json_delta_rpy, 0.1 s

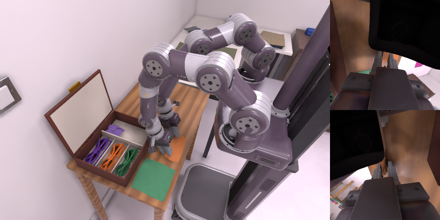R 309 53 22, -40 7 -91, 92 0 -40, 19. L 307 161 23, -40 -6 -92, -92 0 40, 19. Base. Camera 160 667 813, 23 -67 -70, -93 -37 5

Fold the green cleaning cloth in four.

{"right": {"position": {"x": 2.0, "y": 0.1, "z": 0.0}, "rotation": {"roll": 0.0, "pitch": -1.9, "yaw": -0.1}, "grip": 0.26}, "left": {"position": {"x": 2.0, "y": -0.3, "z": -0.2}, "rotation": {"roll": 0.0, "pitch": -1.6, "yaw": 0.0}, "grip": 0.26}}
